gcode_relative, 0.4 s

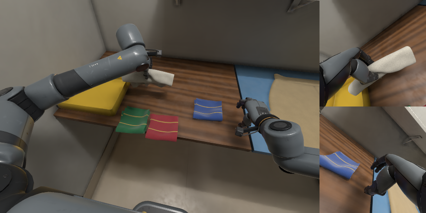R 524 -240 80, 38 0 -93, 93 0 38, 60, tips 17 9 124, 27 85 125, 6 85 125, -13 40 67. L 632 175 141, -4 -3 -100, -100 -6 4, 11, tips 17 -30 124, 24 -58 125, 6 -58 125, -14 -42 57. Base. Head 11 50. Camera 126 15 548, 62 13 -77, 20 -98 0

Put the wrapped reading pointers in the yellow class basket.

T1 G91 G1 X0.0 Y0.0 Z0.0 A0.0 B0.0 C0.0 S59.8
T2 G91 G1 X-11.4 Y27.5 Z13.5 A0.0 B1.6 C-0.7 S0.6
